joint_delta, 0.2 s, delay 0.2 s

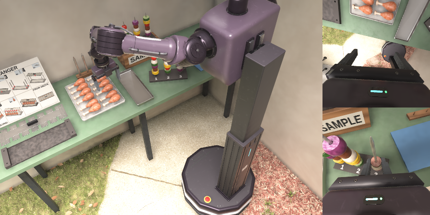R joints 54 25 -100 94 -40 -78 -30, 487 -78 106, 67 -22 -71, -32 -95 0, 29. L joints -39 122 17 100 -60 20 121, 452 431 292, 0 0 -100, 0 -100 0, 110. Torso joints 946. Base. Camera -533 803 1245, 54 -37 -76, -63 -77 -7

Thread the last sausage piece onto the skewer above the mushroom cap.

R503497489494508507501516 B500500500
